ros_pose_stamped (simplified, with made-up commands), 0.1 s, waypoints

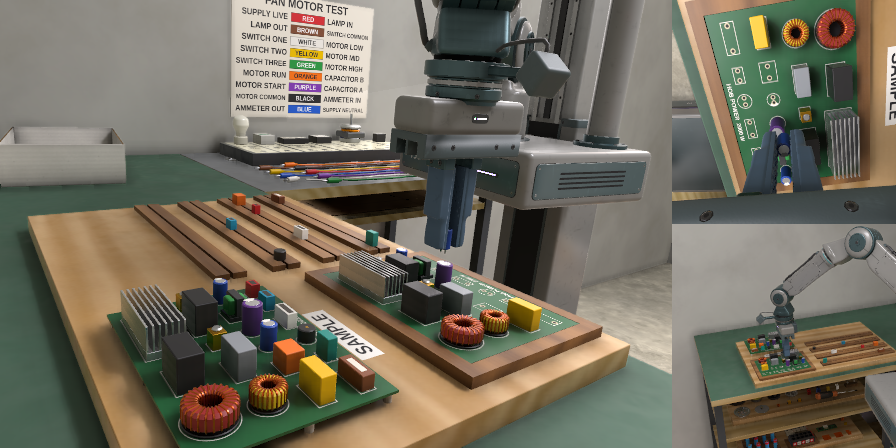R 481 420 86, 0 -1 -100, 100 7 0, 10. Camera 784 785 216, -45 -86 -26, -89 45 6
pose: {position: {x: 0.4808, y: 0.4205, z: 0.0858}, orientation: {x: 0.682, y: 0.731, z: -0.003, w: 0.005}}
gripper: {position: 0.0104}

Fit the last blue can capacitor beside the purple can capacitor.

pose: {position: {x: 0.4746, y: 0.4302, z: 0.0830}, orientation: {x: 0.661, y: 0.750, z: -0.003, w: 0.003}}
gripper: {position: 0.0000}
